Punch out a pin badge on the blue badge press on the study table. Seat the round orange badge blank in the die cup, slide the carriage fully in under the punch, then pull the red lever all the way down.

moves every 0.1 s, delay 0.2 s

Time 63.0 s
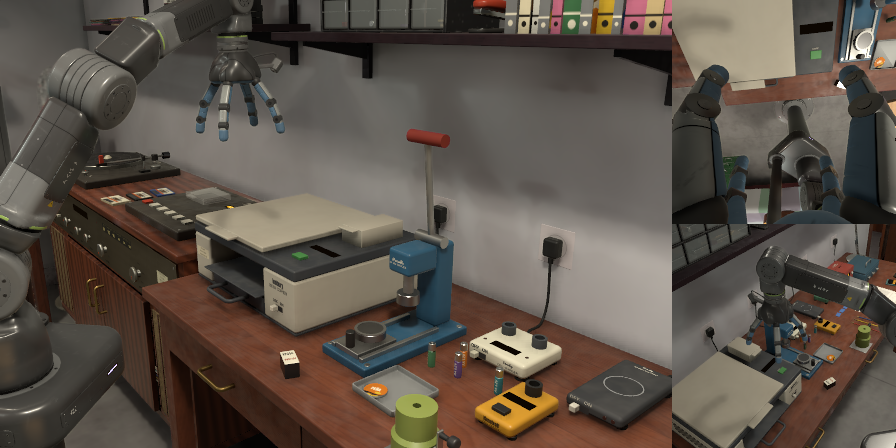C517 R449548572503600501479502402150t500414647i586500647m500586647r414500647e405522498

hold
Ri503500499r497500499
Ri511500495r489500495
Ri517500491r483500491
Ri521500487r479500487
Ri517500489r483500489
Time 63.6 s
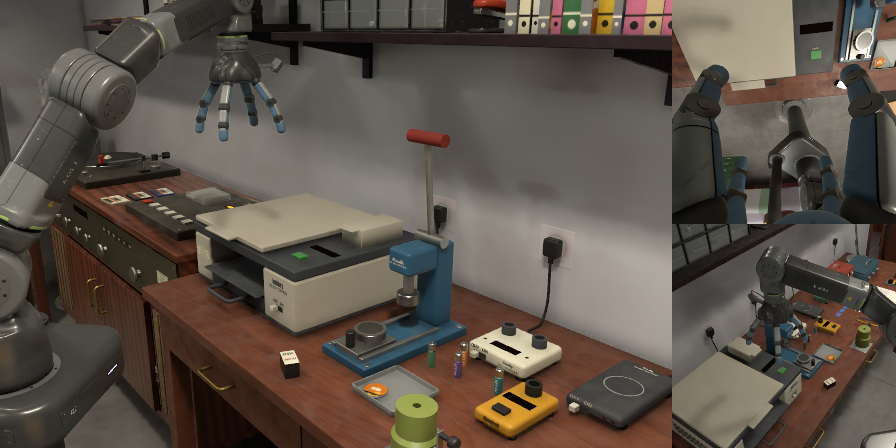C517 R449548572503600501479502402150t500414647i589500646m500586647r411500646e405522498

Ri512500492r488500492
Ri508500494r492500494
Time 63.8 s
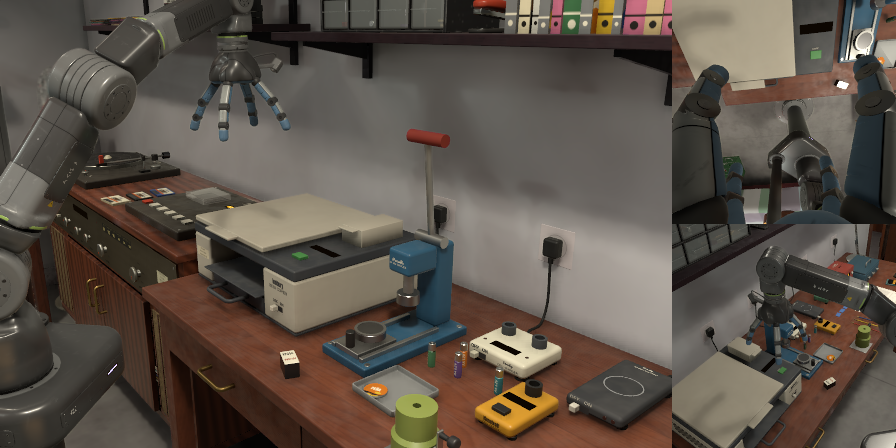C517 R449548572503600501479502402150t500414647i601500639m500586647r399500639e405522498

hold
Rt500501500
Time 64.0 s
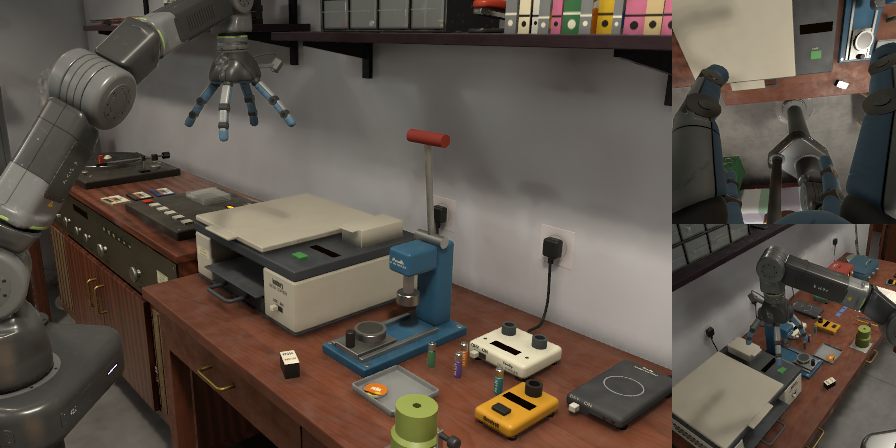C517 R449548572503600501479502402150t500414647i611500632m500586647r389500632e405522498

R504503496500500499500t500506500m500494500
R510509490500500498500t500511500m500489500
R520517479499499496500t500512500m500489500
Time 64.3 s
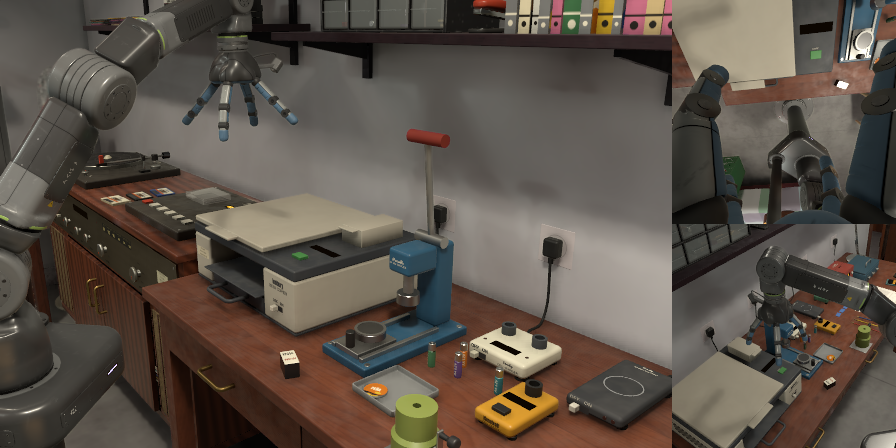C517 R449548572503600501479502402150t500414647i614500629m500586647r386500629e405522498

R529526469499499495500t500510500m500490500
R537532461498499493500t500507500m500489500e497490465
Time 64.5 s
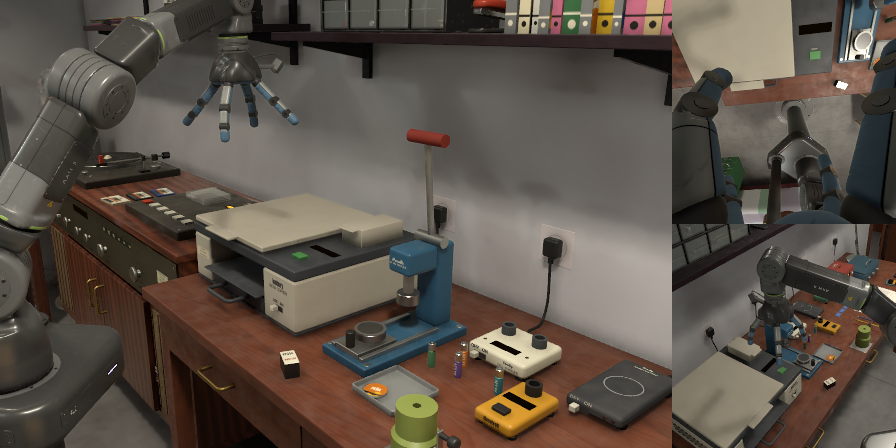C517 R450549571504600501479502402143t500420647i615500629m500580647r385500629e405522497

R542537455498499492500t500505500m500489500e496491463
R545539452498499491500t500504500m500489500
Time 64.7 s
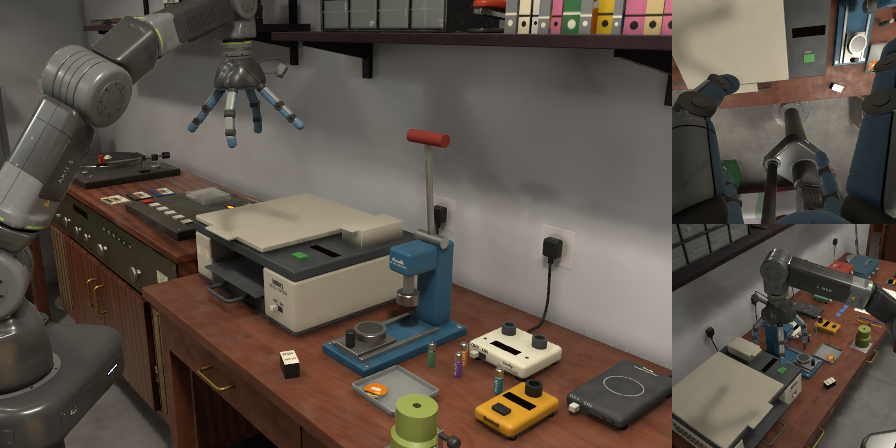C517 R454552567506600501480502402129t500428647i615500629m500573647r385500629e404520494

R547541451498499491500t500506500m500489500
R547541450498499491500t500507500m500489500
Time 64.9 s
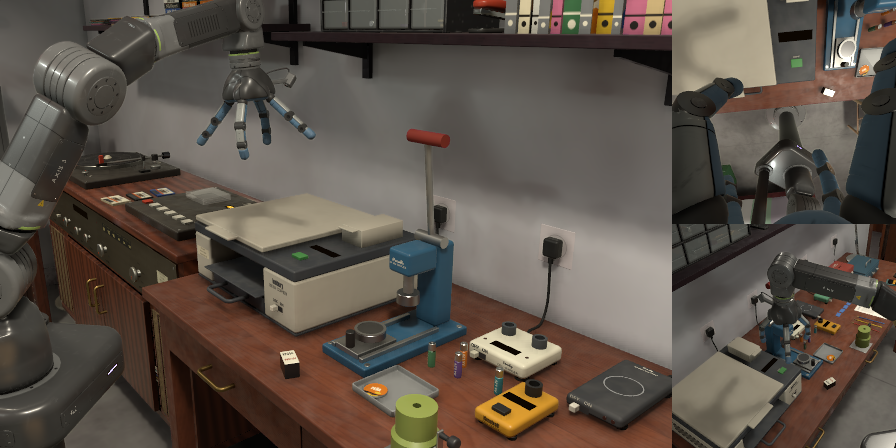C517 R460557561510600500480502402119t500431647i615500629m500566647r385500629e404519488

R547541450498498491500t500508500m500489500
R547541450498498491500t500508500m500489500
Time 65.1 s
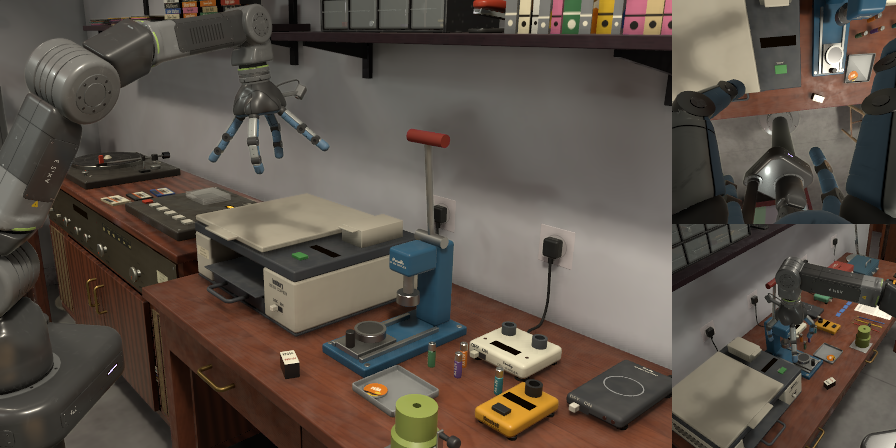C517 R467563554514599499481502402110t500434647i615500629m500560647r385500629e403518483

R547541450498498491500t500508500m500488497
R547541450498499491500t500508500m500490495
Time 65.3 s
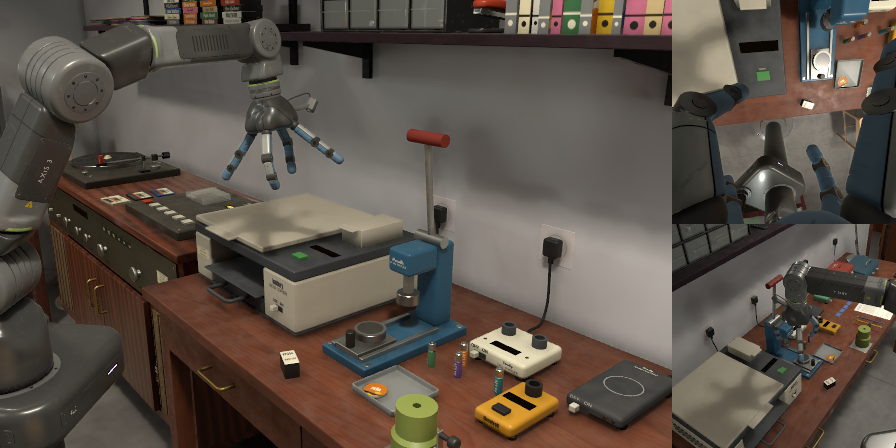C517 R474570547519598498482502402098t500439647i615500629m500554647r385500629e403517480

R547541450498499491500t500507500m500495498
R547541450498499491500t500510498m500497497
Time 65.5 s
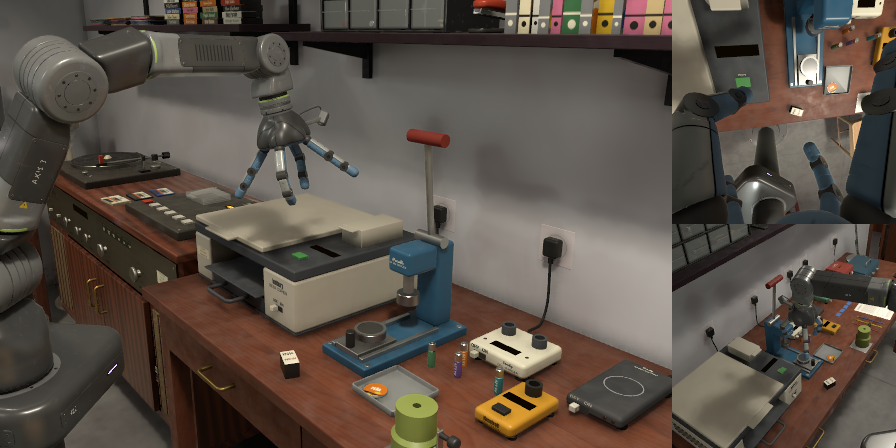C517 R482576540523597498483502401086t500444647i615500629m500547647r385500629e402517477

R547542450498499491500t500507497m500499500
R547541450498498491500t500509498i499500501m500486494r501500501
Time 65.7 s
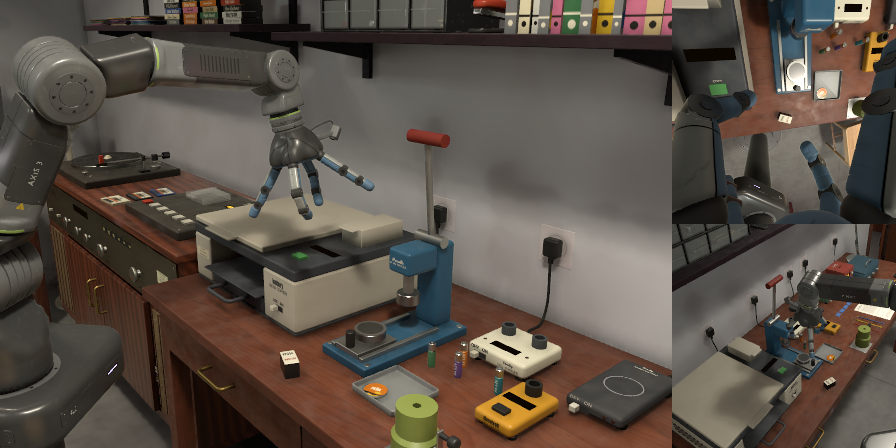C517 R489582532527596497483501401076t500449647i615500629m500541643r385500629e403517474

R547542450498498491500t500501501i500500499m500500499r500500499
R547542450498498491500t500504498m500501500
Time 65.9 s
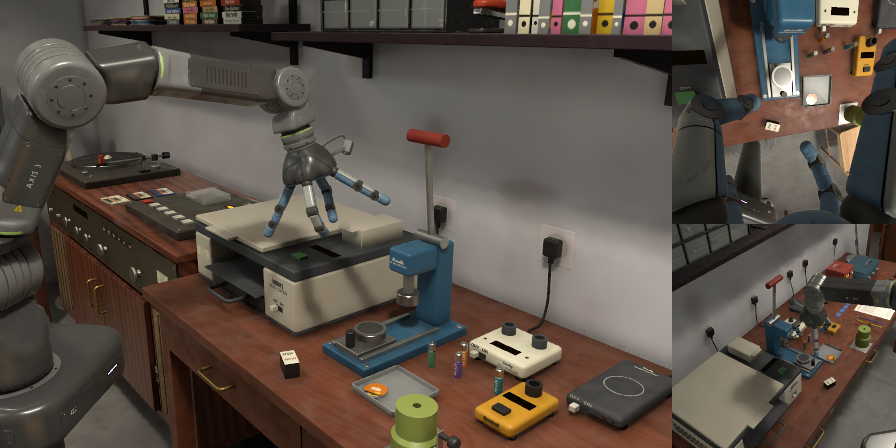C517 R496588525532595496484501401069t500455645i615500629m500540643r385500629e405518472

R547543451498499490500t500502497m500506502
R545545453498499490500i504500496r496500496
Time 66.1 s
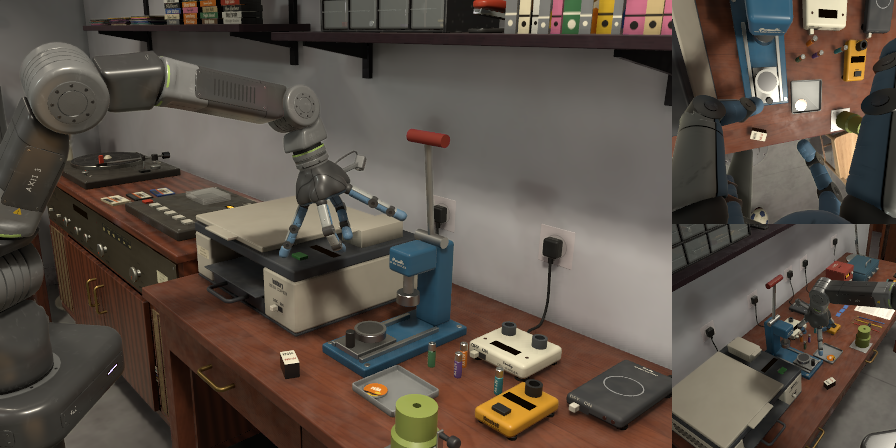C517 R504594518536593495485501401059t500458645i614500630m500534640r386500630e407520469

R542548455498499490500i504500496r496500496
R536550461498499491500m500501500
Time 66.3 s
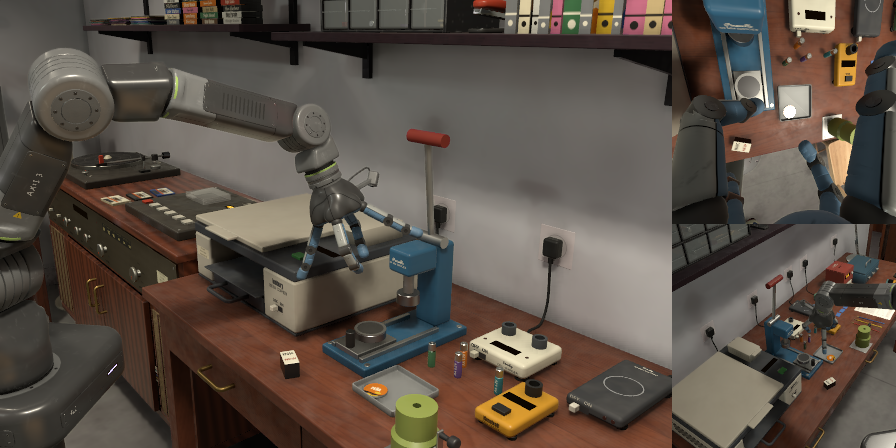C517 R511600510540591495486501401062t500460643i611500632m500538642r389500632e410522467

R530549467499499492500
R522543476499499494500
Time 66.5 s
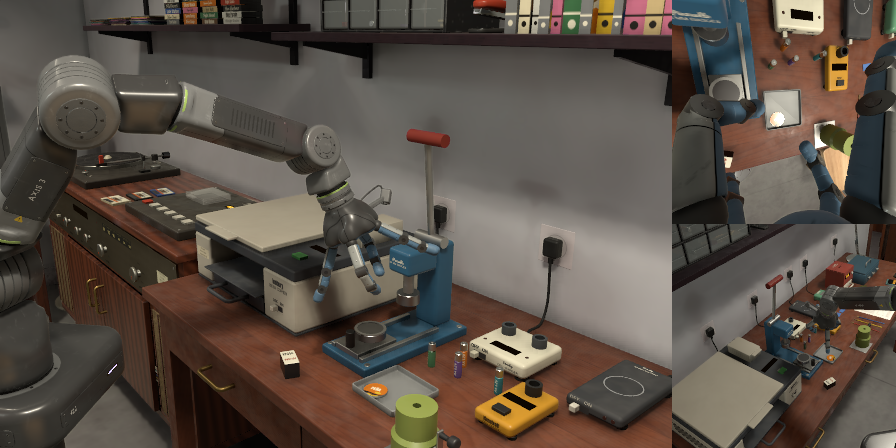C517 R518607504545589494486500401063t500460642i612500632m500539642r388500632e413524465

R516536483499499495500
R510525490
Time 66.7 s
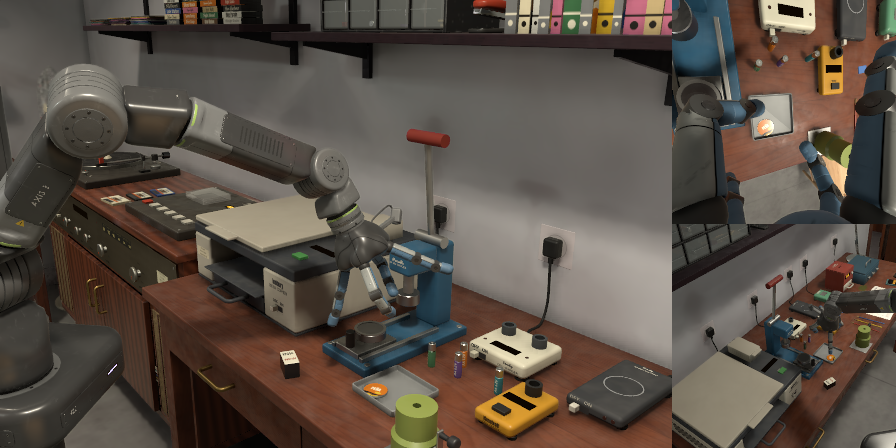C517 R523614498549587494487500401063t500460642i611500632m500540642r389500632e416527463

R505515495
hold
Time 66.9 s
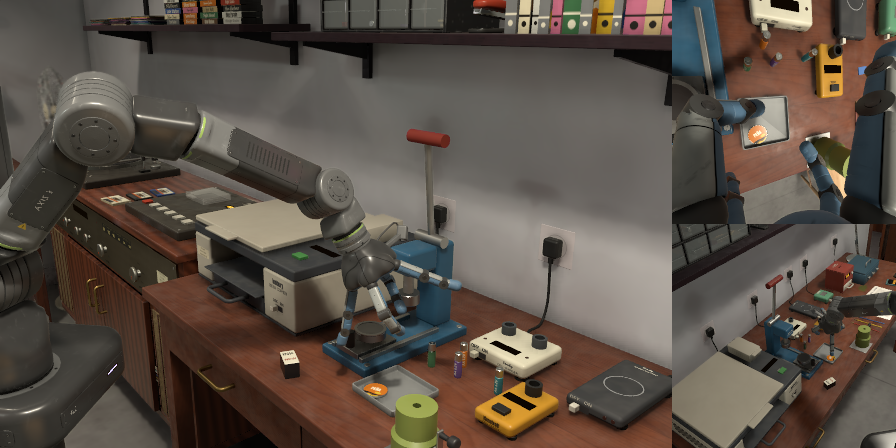C517 R526620495551586494487500401063t500460642i611500632m500540642r389500632e419529463

hold
hold
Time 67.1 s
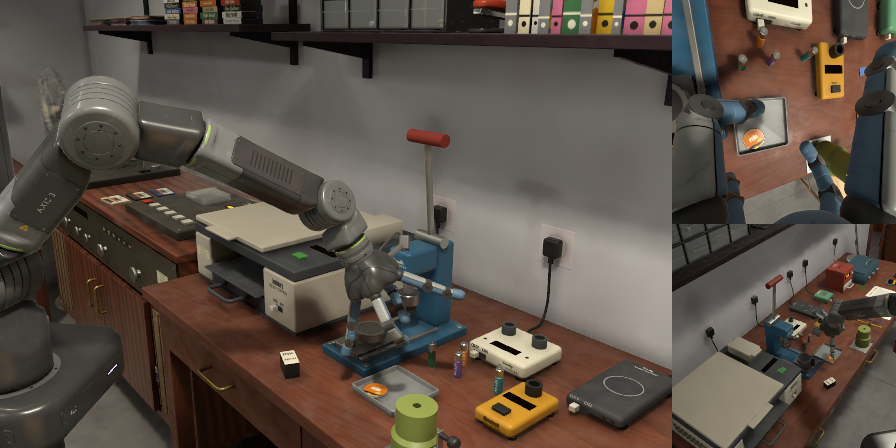C517 R527623494552585493488500401063t500460642i611500632m500540642r389500632e420530463

hold
hold
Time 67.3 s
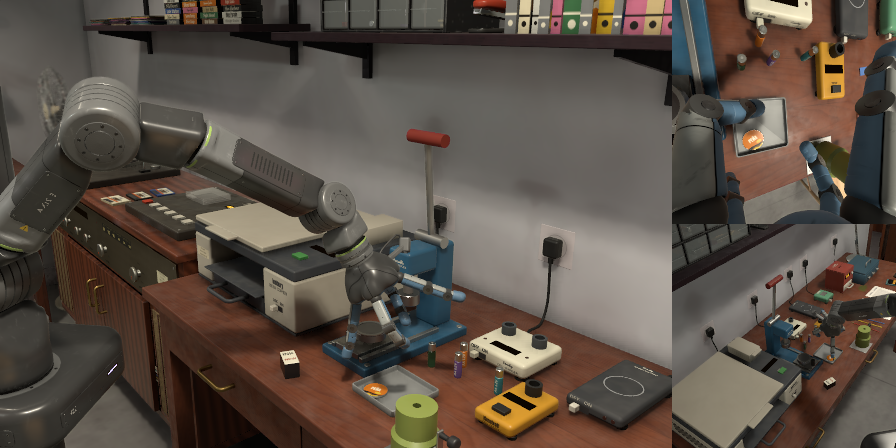C517 R528624494552585493488500401063t500460642i611500632m500540642r389500632e420530463

R506504497t500502497i504500497m500497496r496500497
R514508494t500505493m500495494
R523515491t500505494m500495494
R530520489t500503496m500496494e523524500
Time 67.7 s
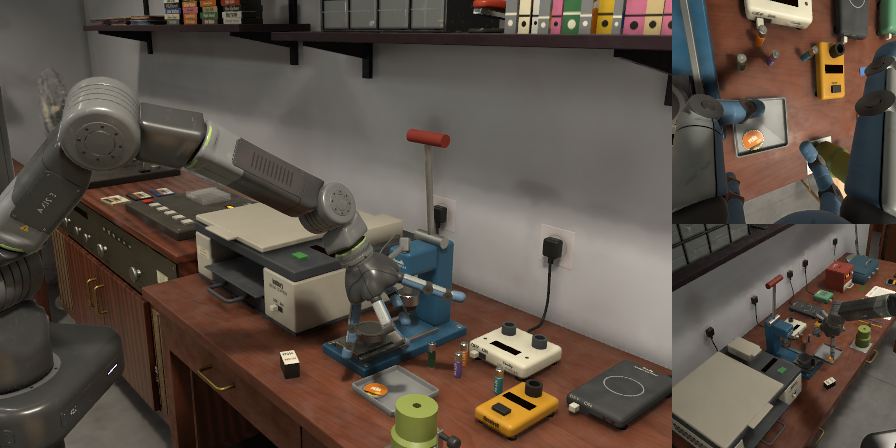C517 R528624494552585493488500401063t500460642i611500632m500540642r389500632e421531463

R531523488500501499500t500502498m500496496
R529524489
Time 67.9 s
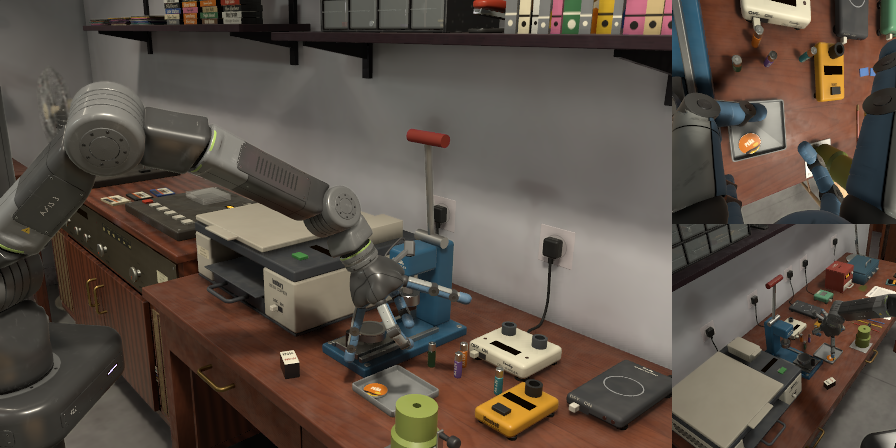C517 R530626493552585493488500401054t500465636i614500630m500535637r386500630e423533462

R521523493t500502498m500499499
R514521495t500502500m500498499
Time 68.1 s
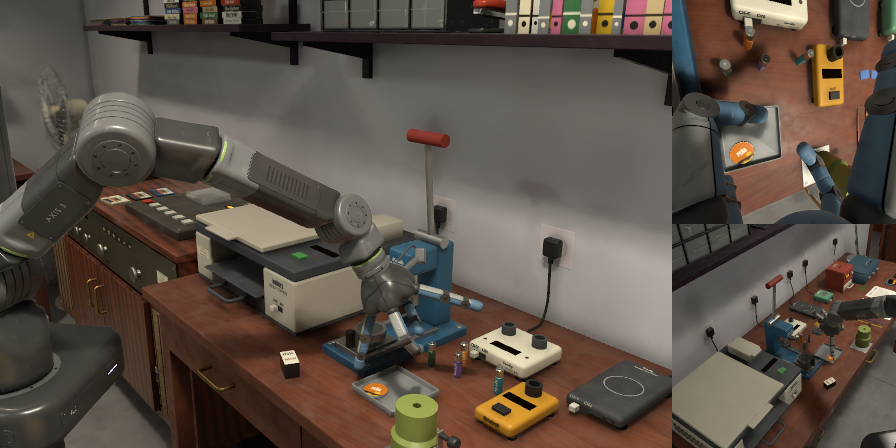C517 R535629491552585493487500401050t500466635i615500629m500533634r385500629e426537462

R508516498500500500500t500505499i497500503m500491496r503500503
R505513499t500501499i499500500m500501500r501500500
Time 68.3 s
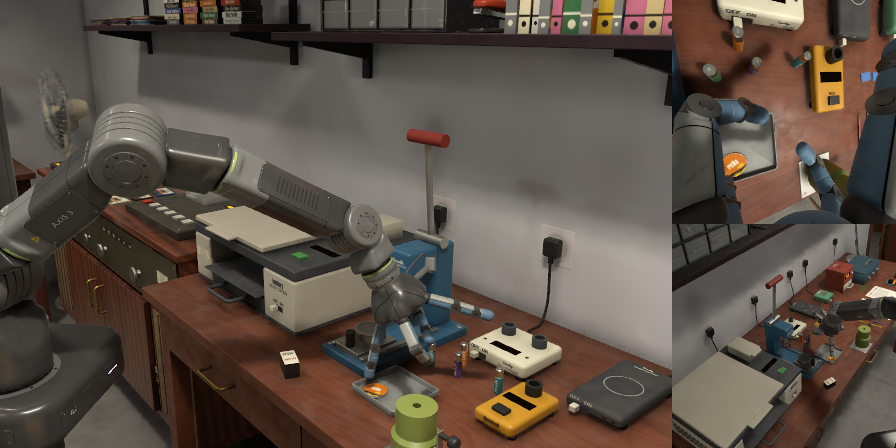C517 R539633490553585493487500401049t500467634i615500629m500532633r385500629e429540463

R505508499m500502501
R506506499i501500499r499500499
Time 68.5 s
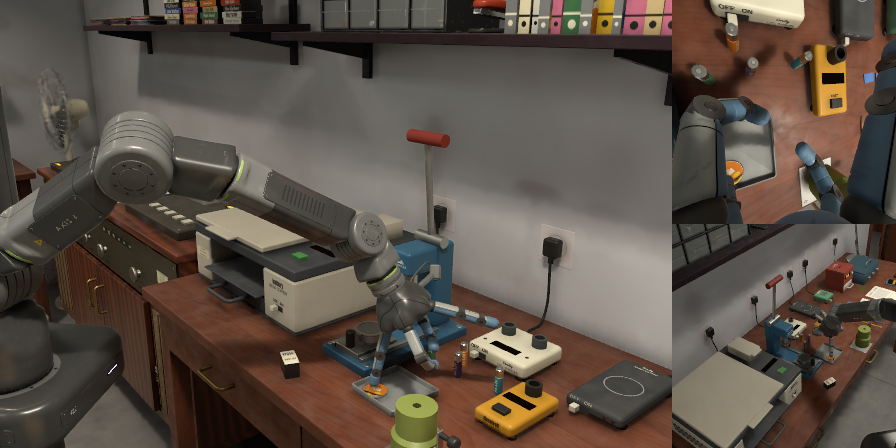C517 R541636489553585493487500401044t500469634i614500629m500529632r386500629e431543463

R508504499i504500496r498500498
R510503499i504500496
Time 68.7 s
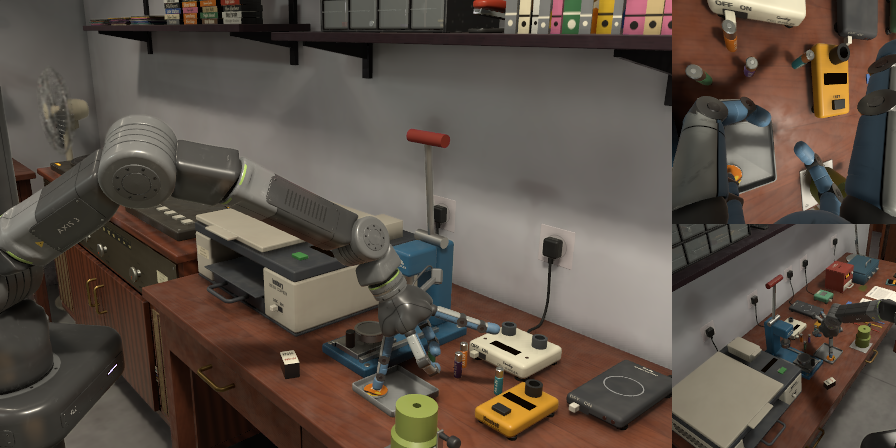C517 R541637489553585493487500401042t500470633i613500631m500528631r387500631e432544463

R514502500i504500496r497500498
R517502501r497500497
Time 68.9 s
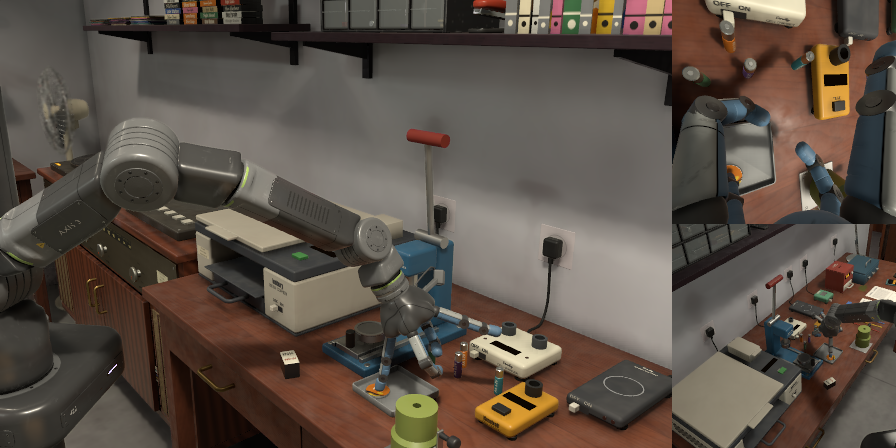C517 R542637489552585493487500401046t500469633i612500632m500531633r388500631e433545463

R519502501i504500496r497500497
R518501501r499500498
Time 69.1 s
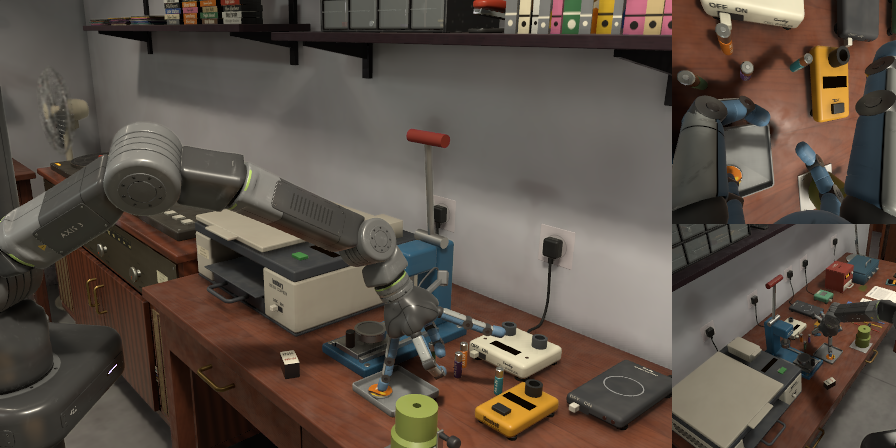C517 R544637489552585493487500401046t500469633i611500632m500531633r387500631e434546463

R515501501
R511501501
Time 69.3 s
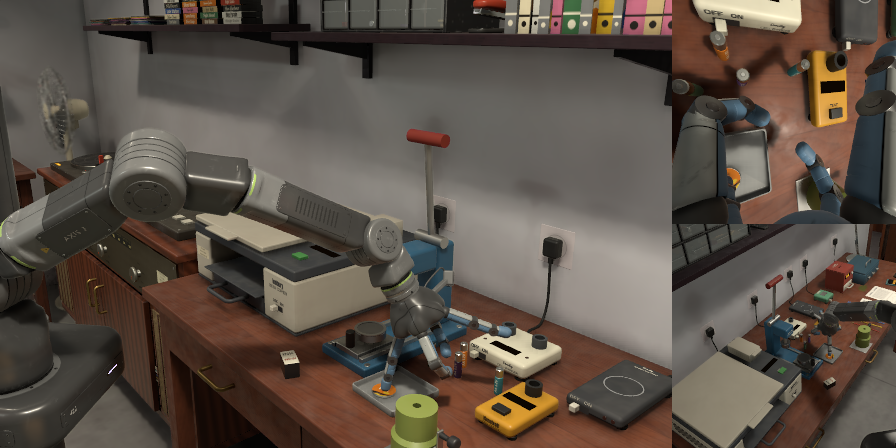C517 R547638489552585493487500401046t500469633i611500632m500531633r384500627e435549463

R505499500r498500498
R499497501
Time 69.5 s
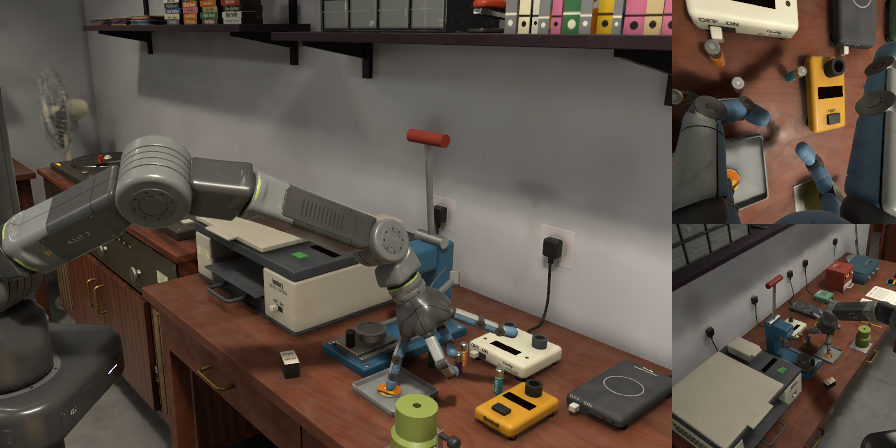C517 R549638489552585493487500401046t500469633i611500632m500531633r384500627e437551464

R496493500500500499500r497500498
R494489501500500500500
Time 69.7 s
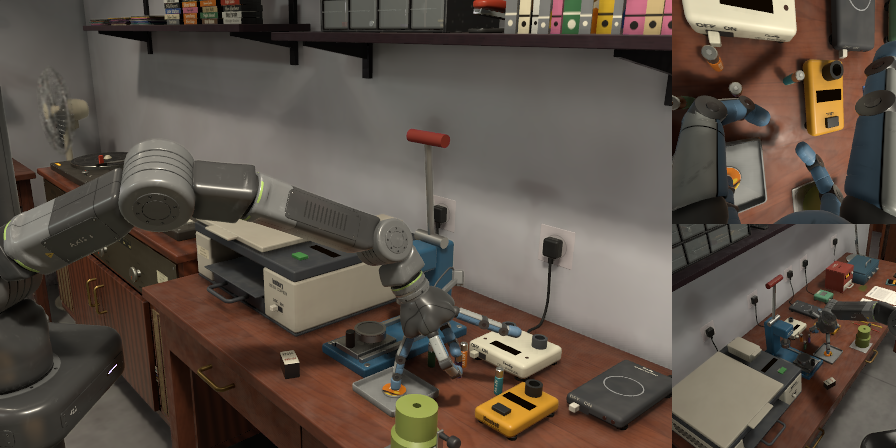C517 R550638490552585493487500401046t500469633i611500632m500531633r385500628e437552464

R491492501501500504500r503500503
R486498503502500510500
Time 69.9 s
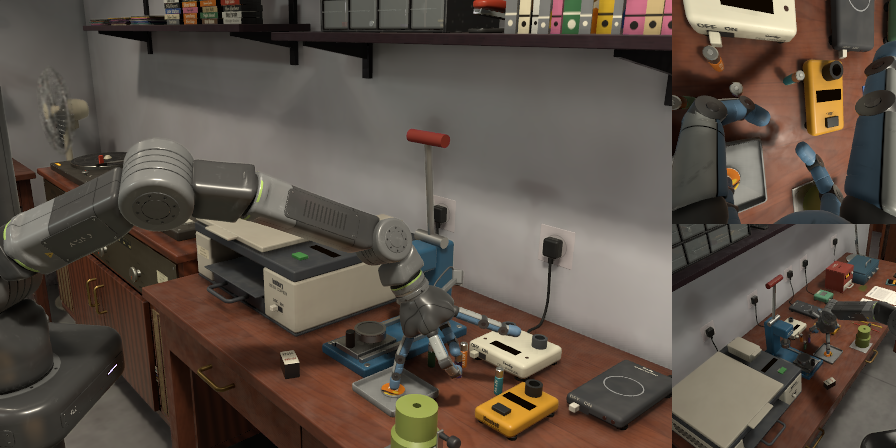C517 R550637490552585493487500401046t500469633i611500632m500531633r383500626e437552464

R479505503502500515500r503500503
R473511504503500520500
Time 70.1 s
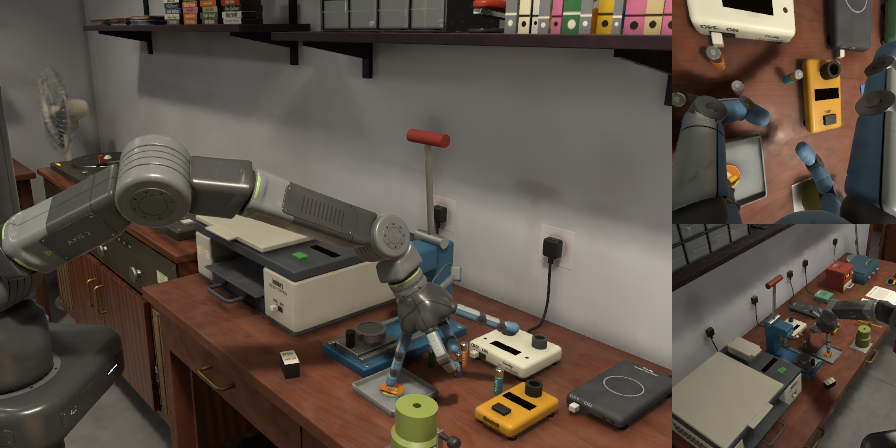C517 R549635490552585493487500401046t500469633i611500632m500531633r382500626e436550463

R468515505503500523500
R465517505504500524500
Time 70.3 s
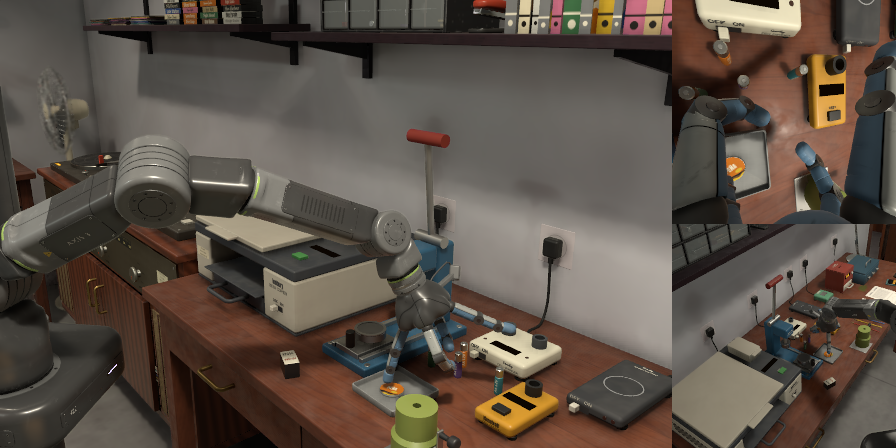C517 R546636490546589494487500401046t500469633i611500632m500531633r385500629e436551463

R465517506504500524500
R465517506504500524500
